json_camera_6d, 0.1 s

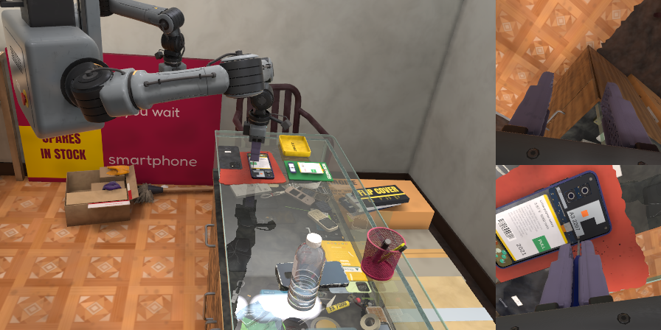R 23 -29 1454, -9 86 50, -7 50 -87, 9. L -295 -276 1746, -9 86 50, 82 -22 53, 50. Base. Camera 1723, 9 -86 -50
{"right": {"position": [0.023, -0.029, 1.454], "rotation": [0.994, 0.112, -0.010, -0.065, 0.496, -0.866], "gripper": 0.009}, "left": {"position": [-0.295, -0.276, 1.746], "rotation": [-0.561, -0.461, 0.688, 0.823, -0.216, 0.526], "gripper": 0.050}, "base": [0.000, 0.000, 0.000]}

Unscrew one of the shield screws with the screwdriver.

{"right": {"position": [0.022, -0.028, 1.454], "rotation": [0.833, 0.341, -0.436, -0.546, 0.376, -0.748], "gripper": 0.000}, "left": {"position": [-0.295, -0.276, 1.746], "rotation": [-0.561, -0.461, 0.687, 0.822, -0.215, 0.526], "gripper": 0.050}, "base": [0.000, 0.000, 0.000]}
